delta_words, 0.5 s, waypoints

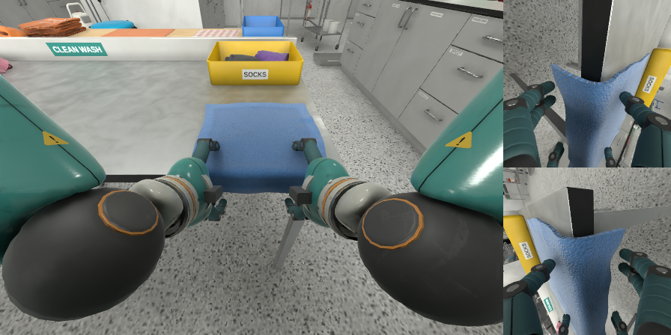R 87 263 217, -9 63 77, 0 78 -63, 95, tips 0 -57 145, 12 55 147, -12 55 147. L -70 265 216, 11 64 76, -1 -77 64, 95, tips 0 57 145, 12 -55 147, -12 -55 146. Base. Head 0 48. Camera 1037, 0 74 67, 100 0 0

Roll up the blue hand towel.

R away 11 tipaway 0 open 1t500499501i500500500m500500500 L left 1 away 11 tipaway 0 close 2t500498500i500500500m500500500 B500500500 E500500
